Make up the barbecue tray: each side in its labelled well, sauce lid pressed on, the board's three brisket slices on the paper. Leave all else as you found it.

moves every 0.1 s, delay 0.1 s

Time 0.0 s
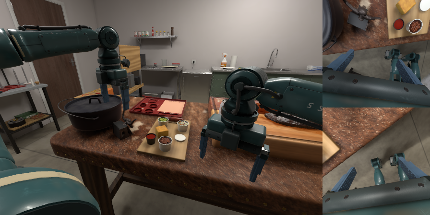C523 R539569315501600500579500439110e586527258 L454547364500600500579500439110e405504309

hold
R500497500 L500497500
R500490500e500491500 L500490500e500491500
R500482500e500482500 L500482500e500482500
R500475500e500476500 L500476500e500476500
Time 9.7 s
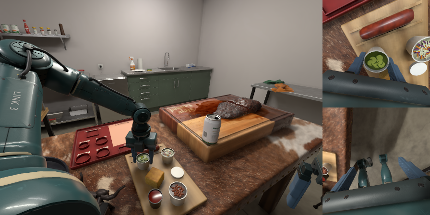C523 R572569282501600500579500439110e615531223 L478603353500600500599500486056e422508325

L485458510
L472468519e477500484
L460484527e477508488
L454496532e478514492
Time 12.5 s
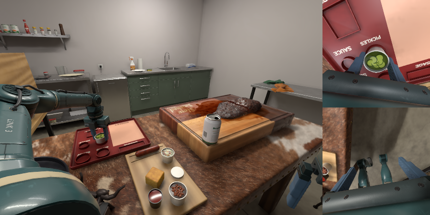C523 R572569282501600500579500439110e615531223 L416609396500600500599500487056e405531325

hold
hold
hold
hold
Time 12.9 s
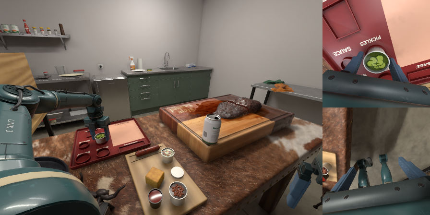C523 R572569282501600500579500439110e615531223 L416609396500600500599500487066e405531325

hold
L500490500
L501477499
L506463494500501500500
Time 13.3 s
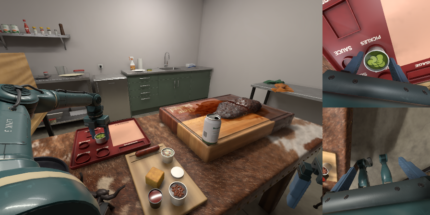C523 R572569282501600500579500439110e615531223 L416607396500600500599500487066e405530325

L514458487500502500503e493480486
L527469477500504501500
L538486468500506501500
L544498464499507500500
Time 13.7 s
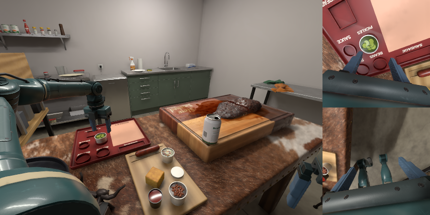C523 R572569282501600500579500439110e615531223 L425593389500600500598500482069e402523320

L545500463499507500500e497487490
L546501463499508500500e502485494
L546501463500508500503e504486496
L546501463500507499500e506489499
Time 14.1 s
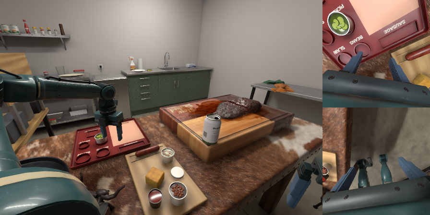C523 R572569282501600500579500439110e615531223 L443593374499600500596501471069e400518315

L546500463499507499500e508490502
L547501463499508499500e513489506
L547501464499508500500
L547501463500507500500
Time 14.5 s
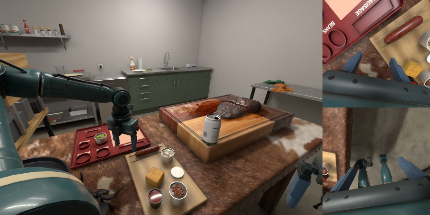C523 R572569282501600500579500439110e615531223 L462593358500600501592501461072e404513316

L547501463500507499503
L547501463499508499500
L548501463499508499500
L548501463499507499500
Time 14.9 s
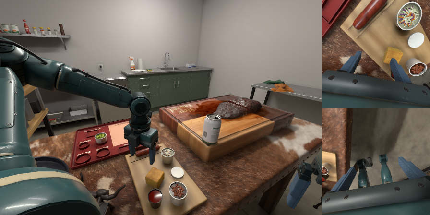C523 R572569282501600500579500439110e615531223 L484593341499600501587501451075e420504321

L547500463500507499503e541490513
L547500463500508499500e538502518
L546501465499508499500e537510520
L538502471499506499500e532511517
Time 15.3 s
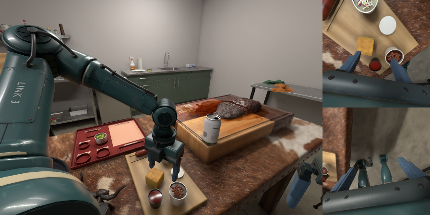C523 R572569282501600500579500439110e615531223 L502593326499600501581501442078e436502327

L527501479499504499500e523510512
L514500489e511507507
L506500496
hold
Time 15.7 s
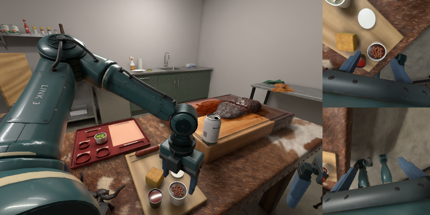C523 R572569282501600500579500439110e615531223 L509593320499600501579501439078e443505330

hold
L500507500e500508505
L500515500500500500495e501516510
L500523500e505516511
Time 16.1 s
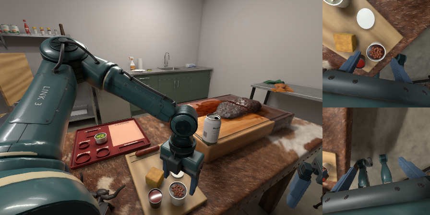C523 R572569282501600500579500439110e615531223 L509594320500600500579500439078e443506331

L500527500500500500492
L500524500
L500518500
L500510500
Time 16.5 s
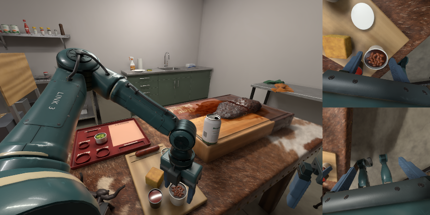C523 R572569282501600500579500439110e615531223 L509605320500600500579500439069e447512335

hold
hold
L500500500500500500482
hold
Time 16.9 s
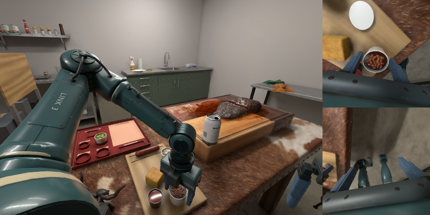C523 R572569282501600500579500439110e615531223 L509606320500600500579500439069e447512335

hold
hold
hold
L500500500500500500493
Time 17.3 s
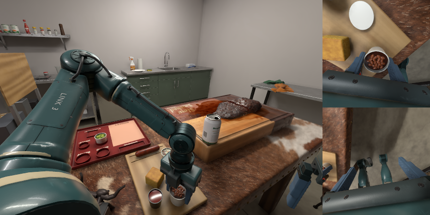C523 R572569282501600500579500439110e615531223 L509606320500600500579500439056e447512335

L500500500500500500504
hold
hold
hold
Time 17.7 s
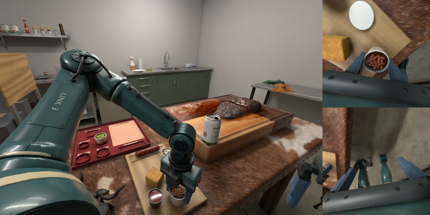C523 R572569282501600500579500439110e615531223 L509606320500600500579500439056e447512335

hold
L500490500
L499478501
L493465505
